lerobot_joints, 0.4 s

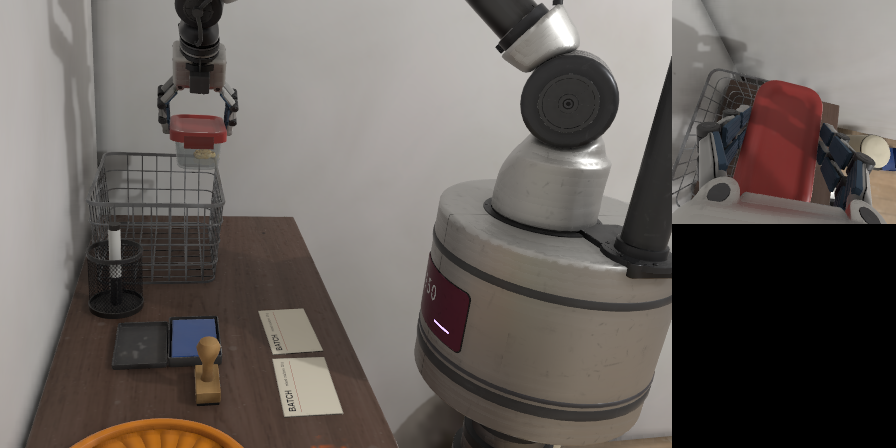R joints 34 43 83 142 -43 82, 487 -435 244, -1 -50 -87, -100 0 1, 97. Torso joints 114. Camera 525 728 509, -25 -90 -36, -97 23 10
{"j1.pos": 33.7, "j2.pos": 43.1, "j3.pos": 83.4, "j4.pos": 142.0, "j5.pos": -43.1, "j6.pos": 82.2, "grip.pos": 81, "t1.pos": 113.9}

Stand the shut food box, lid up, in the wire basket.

{"j1.pos": 29.0, "j2.pos": 50.5, "j3.pos": 70.1, "j4.pos": 144.9, "j5.pos": -49.4, "j6.pos": 81.5, "grip.pos": 73, "t1.pos": 114.0}
